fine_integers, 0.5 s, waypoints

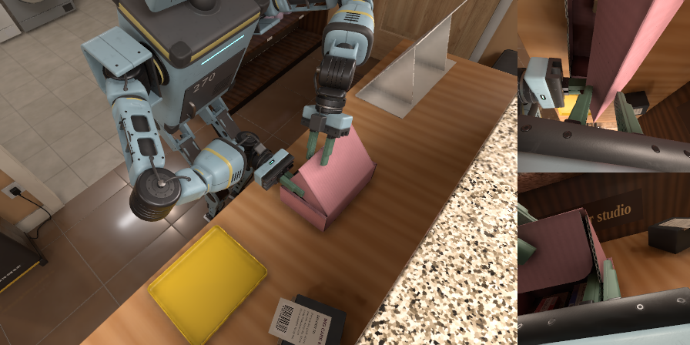R 551 -141 905, 100 -7 -7, -7 -100 -1, 3. L 548 -74 972, 16 -49 -86, 98 -4 21, 33. Base. Camera 790 -520 1590, -43 42 -80, 76 65 -7
55093,-14105,90495,22647,-963,21172,262,54762,-7369,97187,19426,17718,-3001,3343,0,0,0

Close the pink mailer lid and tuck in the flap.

55148,-14123,90495,22809,-1023,21026,1421,55013,-7371,96828,19312,17249,-2192,3220,2,-3,-3
